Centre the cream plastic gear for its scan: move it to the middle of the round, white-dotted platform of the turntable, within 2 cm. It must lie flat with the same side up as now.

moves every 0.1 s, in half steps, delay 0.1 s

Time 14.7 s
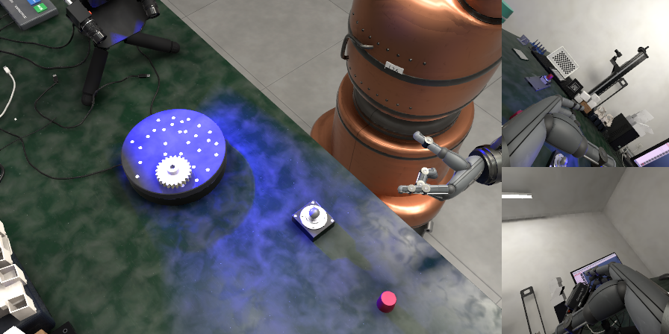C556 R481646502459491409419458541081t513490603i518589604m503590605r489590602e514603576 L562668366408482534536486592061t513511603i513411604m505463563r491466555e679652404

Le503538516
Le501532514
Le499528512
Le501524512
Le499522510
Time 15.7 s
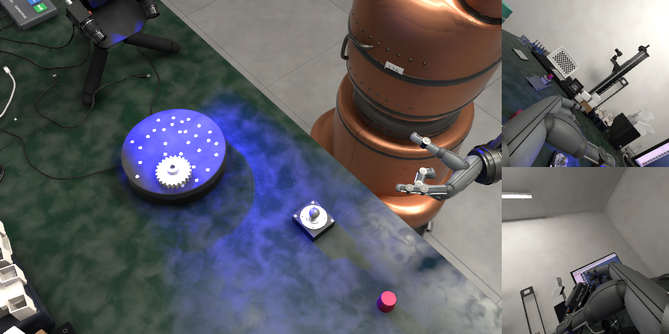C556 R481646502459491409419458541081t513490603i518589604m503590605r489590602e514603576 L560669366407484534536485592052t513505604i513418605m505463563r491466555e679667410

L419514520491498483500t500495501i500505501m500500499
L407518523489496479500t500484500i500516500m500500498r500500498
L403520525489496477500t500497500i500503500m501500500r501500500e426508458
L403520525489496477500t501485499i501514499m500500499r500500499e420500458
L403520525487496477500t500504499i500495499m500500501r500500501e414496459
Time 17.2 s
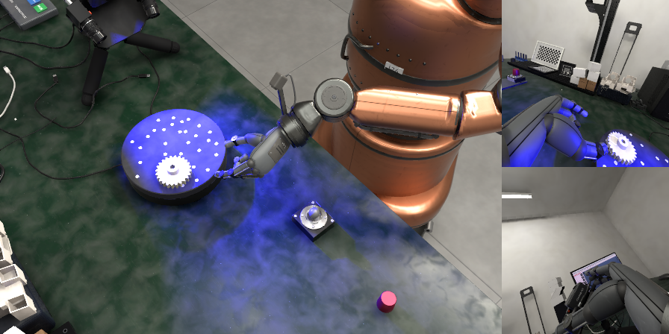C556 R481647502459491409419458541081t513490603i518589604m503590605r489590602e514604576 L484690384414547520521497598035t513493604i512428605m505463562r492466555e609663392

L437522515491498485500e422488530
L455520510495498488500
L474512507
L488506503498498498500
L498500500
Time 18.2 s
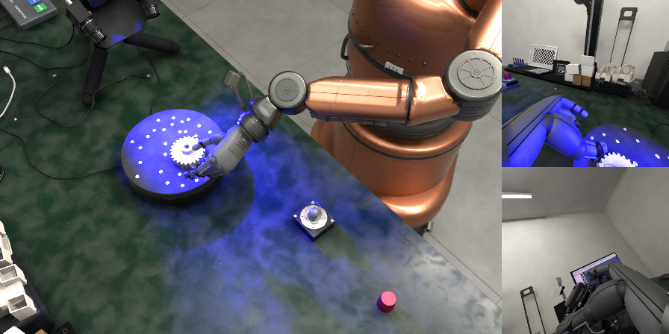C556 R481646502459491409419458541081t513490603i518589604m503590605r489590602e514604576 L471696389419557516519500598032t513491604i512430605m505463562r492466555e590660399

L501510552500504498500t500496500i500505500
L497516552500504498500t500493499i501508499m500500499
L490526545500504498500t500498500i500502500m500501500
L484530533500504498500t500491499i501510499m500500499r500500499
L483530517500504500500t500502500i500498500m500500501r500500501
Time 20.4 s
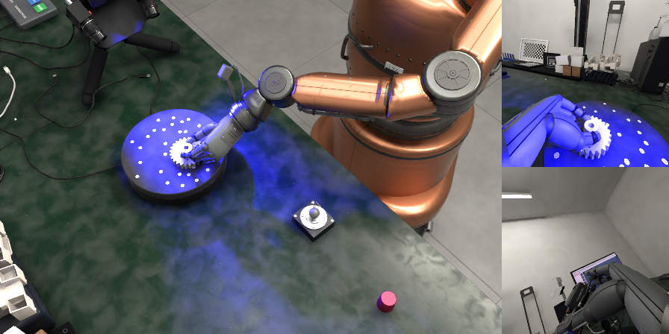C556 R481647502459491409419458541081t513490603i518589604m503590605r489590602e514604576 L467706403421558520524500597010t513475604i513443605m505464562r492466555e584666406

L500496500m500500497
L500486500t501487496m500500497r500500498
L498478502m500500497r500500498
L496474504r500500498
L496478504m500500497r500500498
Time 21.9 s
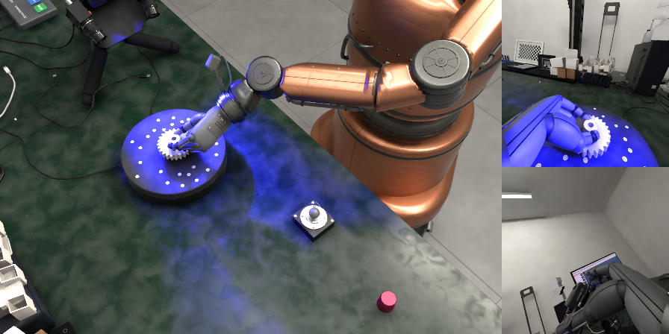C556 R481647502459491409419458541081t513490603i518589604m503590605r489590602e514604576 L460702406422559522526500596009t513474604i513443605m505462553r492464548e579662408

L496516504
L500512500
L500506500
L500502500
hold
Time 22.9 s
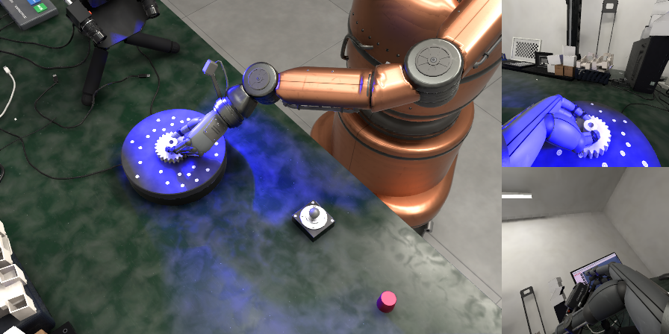C556 R481647502459491409419458541081t513490603i518589604m503590605r489590602e514604576 L459706407422559522527500596010t513474604i513442605m505462553r492464547e577664411

L502496500t500505500i501495500r500500501
L506490498t500519500i500484500m500501504r500501503
L514480497t500523500i500481500m500500505r500501505e517498485
L526470493i499486500m500500505r500501505e527494473
L547450487m500500505r500501504e544482456
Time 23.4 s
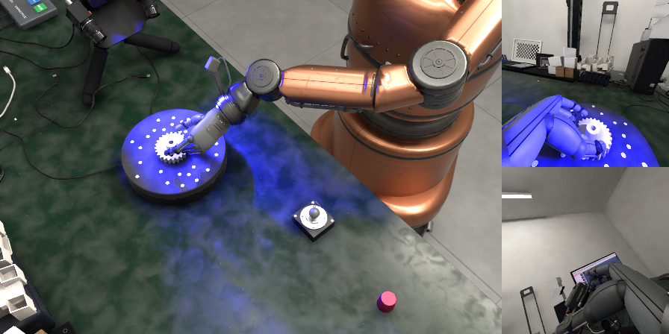C556 R481647502459491409419458541081t513490603i518589604m503590605r489590602e514604576 L461703406422558522527500596038t512494604i513424605m505463557r492466551e578663409

L563434481m500501504r500500503e557468445
L571430480500502498500t500501500r500500502e567462444
L573434480m500500502e569464450
L565444481
L551458487500500500500
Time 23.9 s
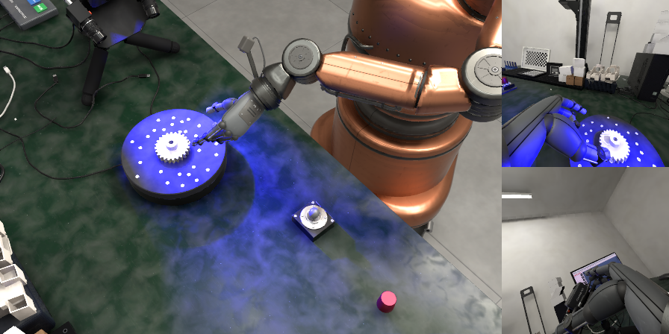C556 R481646502459491409419458541081t513490603i518589604m503590605r489590602e514604576 L478686401422559523528500596045t512500604i513421605m505464562r492466555e594656396

L528476494
hold
hold
L500500500
hold
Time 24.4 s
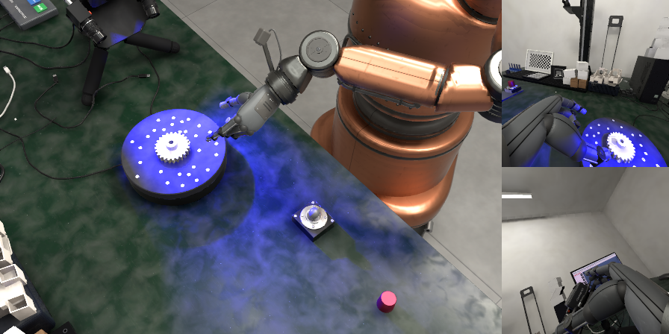C556 R481647502459491409419458541081t513490603i518589604m503590605r489590602e514604576 L483681400422559523528500596045t512500604i513421605m505463563r492466555e600652392

hold
hold
hold
hold
hold
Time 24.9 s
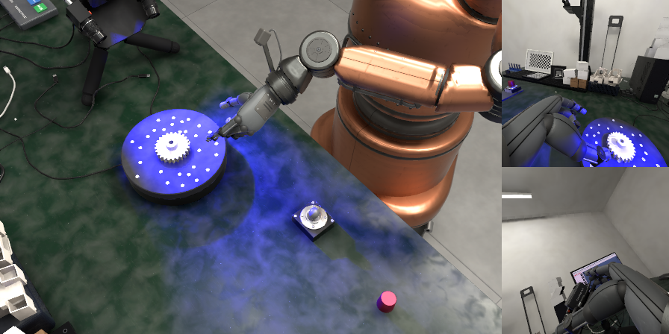C556 R481647502459491409419458541081t513490603i518589604m503590605r489590602e514604576 L483681400422559523528500596045t512500604i513421605m505463563r492466555e600652392

done
